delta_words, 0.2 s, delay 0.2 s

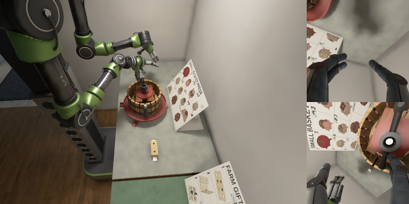R -28 671 776, 45 85 27, -72 53 -44, 126, tips 0 -75 145, 12 76 146, -12 77 146. L 11 708 998, 39 91 17, -41 1 91, 52, tips 0 35 146, 12 -34 147, -12 -34 146. Base. Camera 950, 1 78 63, 100 -1 0

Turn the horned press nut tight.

R right 72 down 1 near 22 tipaway 0t500500500i500498500m500498501 L right 0 close 1t500499500i500500500m500500500 B500500500
